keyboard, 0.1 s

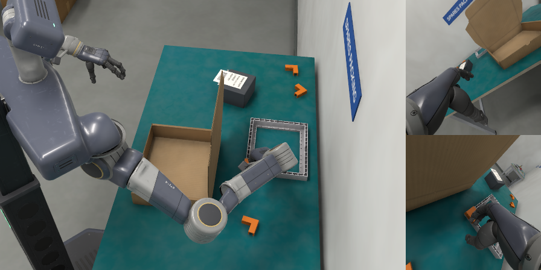R 172 1220 964, 0 100 0, -25 0 97, 31, tips 15 24 124, 24 70 126, 6 70 126, -10 40 66, -22 39 60. L -348 1139 1345, 31 95 -4, -94 31 12, 96, tips 15 12 123, 23 -106 124, 6 -106 125, -10 -40 66, -22 -39 60. Base. Camera 1295, 0 73 68, 100 0 0

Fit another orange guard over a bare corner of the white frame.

R> a2 r1 s12 q4 x1
